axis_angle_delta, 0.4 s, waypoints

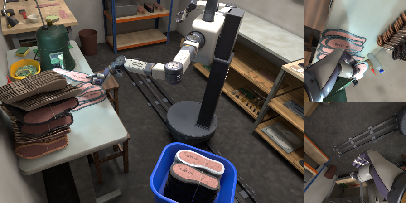R 460 -566 885, 92 -23 -31, -30 7 -95, 21, tips 15 29 124, 21 64 125, 3 65 125, -12 65 122, -28 67 109. L 517 695 905, 79 60 11, -6 -11 99, 0, tips 15 -36 124, 21 -50 126, 4 -51 123, -13 -51 121, -28 -49 109. Base. Camera -266 1539 1706, 30 -70 -65, -89 -45 6

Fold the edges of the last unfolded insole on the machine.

right position: 0.0 0.0 0.0; rotation: -0.38 0.55 -0.75 0.1; gripper: 2.1; thumb: 0.0 0.0 0.0; index: 0.0 0.0 0.0; middle: 0.0 -0.1 0.0; ring: 0.0 0.0 0.0; little: 0.0 0.0 0.0
left position: -0.5 3.0 -0.1; rotation: -0.01 0.01 -1.00 9.2; gripper: 0.1; thumb: 0.2 -1.4 -0.5; index: -0.1 0.9 -0.4; middle: 0.0 0.0 0.0; ring: 0.0 0.0 0.0; little: 0.0 -0.1 0.0
base: 0.0 0.0 0.0
